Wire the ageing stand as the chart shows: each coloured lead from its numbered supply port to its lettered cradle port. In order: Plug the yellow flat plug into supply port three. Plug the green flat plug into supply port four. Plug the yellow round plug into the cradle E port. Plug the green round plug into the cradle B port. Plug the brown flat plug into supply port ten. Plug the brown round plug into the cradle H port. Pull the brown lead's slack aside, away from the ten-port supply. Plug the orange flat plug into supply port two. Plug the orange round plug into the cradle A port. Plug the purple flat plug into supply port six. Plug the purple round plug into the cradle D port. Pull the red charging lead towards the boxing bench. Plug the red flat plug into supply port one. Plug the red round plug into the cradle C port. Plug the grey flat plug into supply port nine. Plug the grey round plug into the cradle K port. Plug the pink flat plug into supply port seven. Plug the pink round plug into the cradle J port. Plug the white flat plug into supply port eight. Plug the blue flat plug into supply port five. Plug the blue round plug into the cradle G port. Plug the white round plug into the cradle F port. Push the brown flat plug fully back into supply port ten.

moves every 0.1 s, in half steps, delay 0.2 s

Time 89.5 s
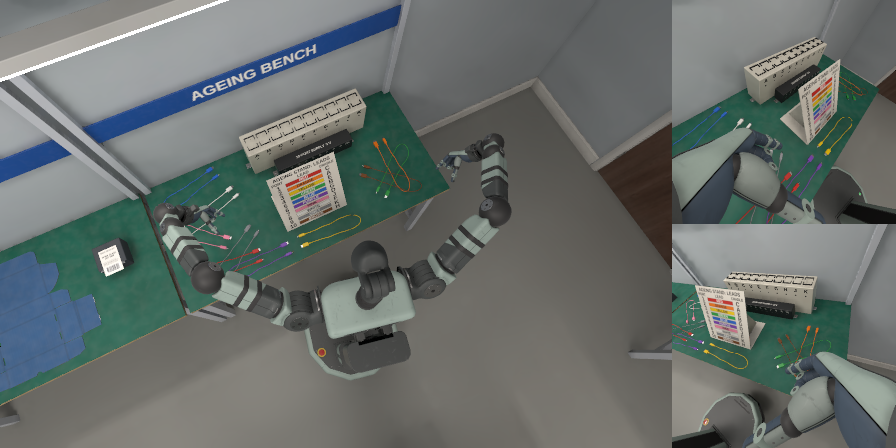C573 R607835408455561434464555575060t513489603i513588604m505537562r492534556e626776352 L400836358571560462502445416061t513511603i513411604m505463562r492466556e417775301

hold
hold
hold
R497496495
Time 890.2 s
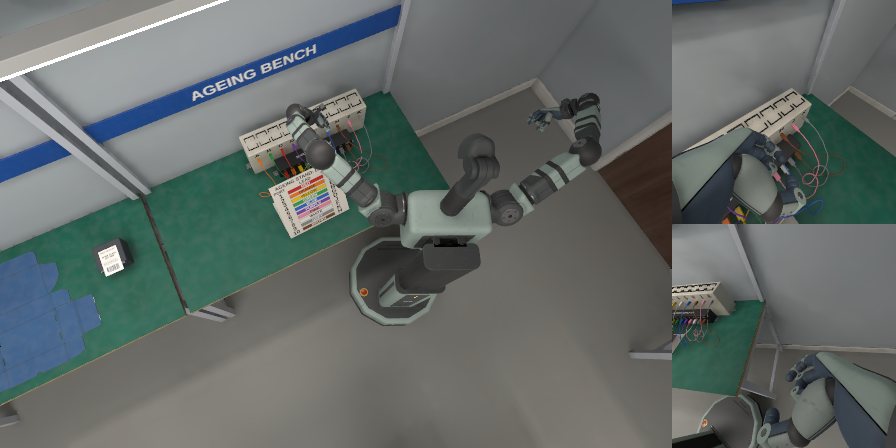C573 R703842465441559445481555581025t513513590i513566591m505537562r492533555e707780404 L496844462568564464502450414010t515477590i514444592m505463562r492466556e492772396

L478490486492526496500
L490494492496514498500
hold
L502498496
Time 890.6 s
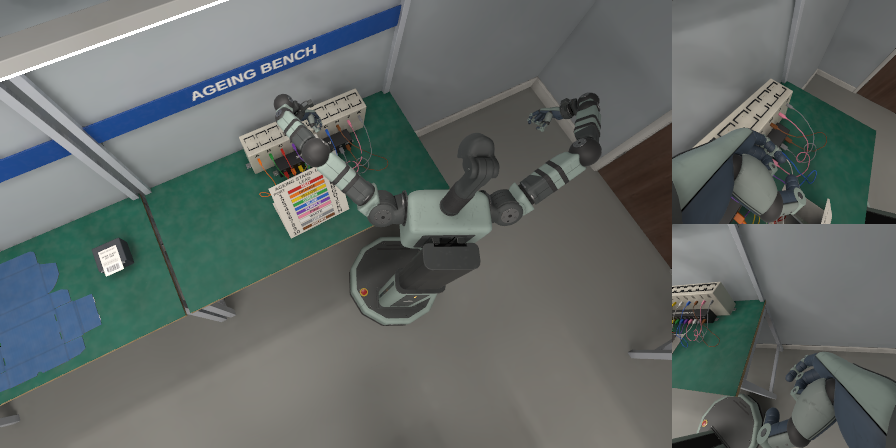C573 R703842465441559445481555581025t513513590i513566591m505537562r492533555e707780404 L490842459561559447483445418010t515477590i514444592m505463562r492466556e490779400

hold
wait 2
L502500498
L504500498
hold
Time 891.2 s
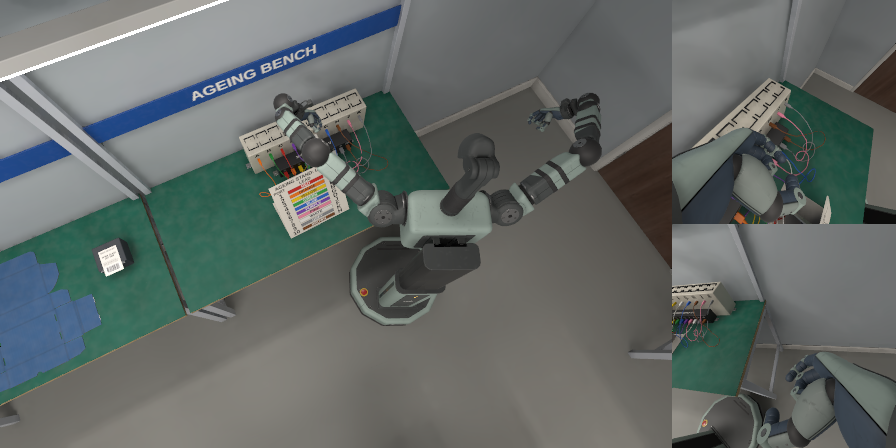C573 R703842465441559445481555581025t513513590i513566591m505537562r492533555e707780404 L491842459561559447483445418010t515477590i514444592m505463562r492466556e490779400

hold
L500498498
hold
hold
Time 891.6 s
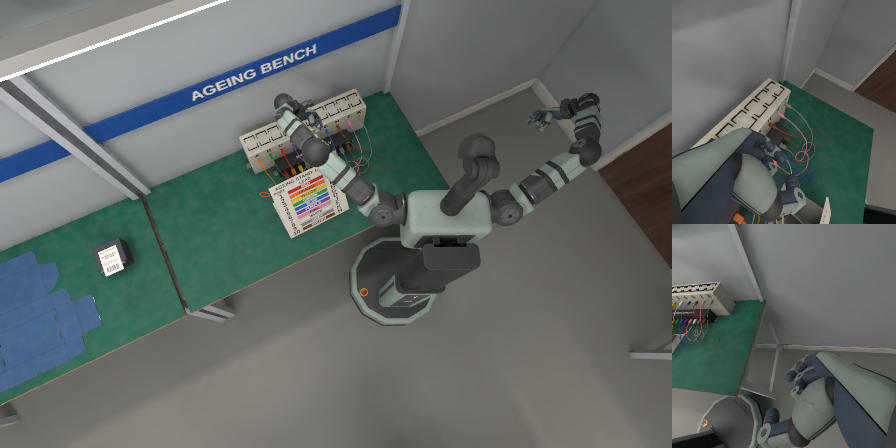C573 R703842465441559445481555581025t513513590i513566591m505537562r492533555e707780404 L491842459561559447483445419010t515477590i514444592m505463562r492466556e490779400

hold
hold
hold
hold
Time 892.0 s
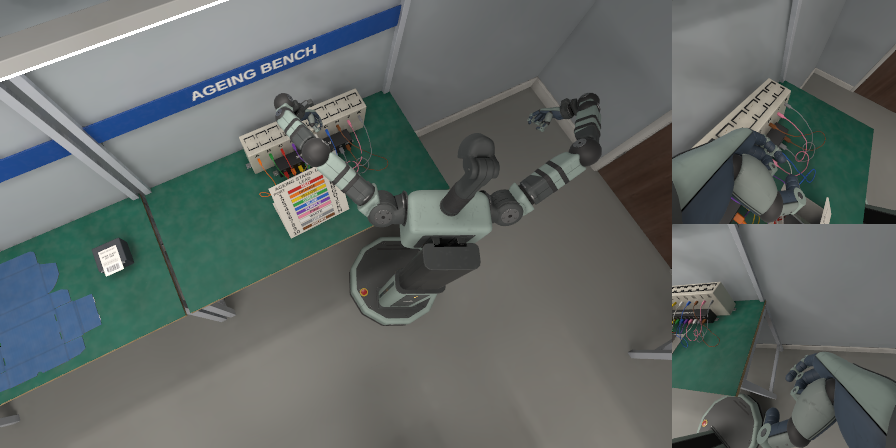C573 R703842465441559445481555581025t513513590i513566591m505537562r492533555e707780404 L491842459561559447483445418010t515477590i514444592m505463562r492466556e490779400

hold
hold
hold
hold
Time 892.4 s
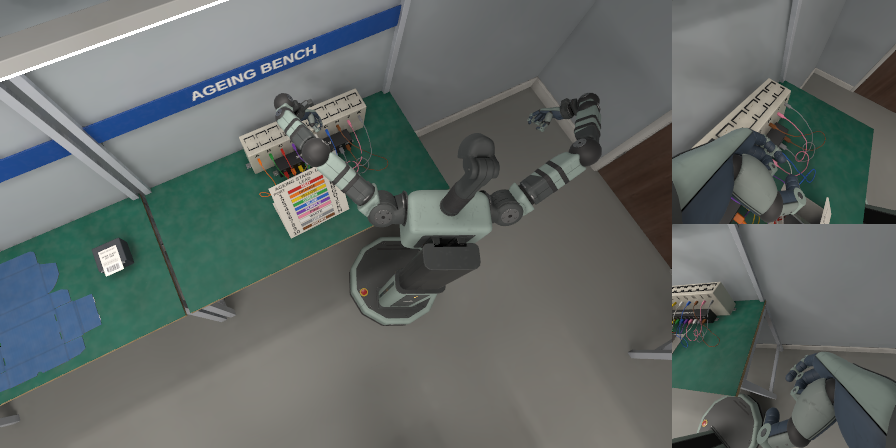C573 R703842465441559445481555581025t513513590i513566591m505537562r492533555e707780404 L491842459561559447483445418010t515477590i514444592m505463562r492466556e490779400

done
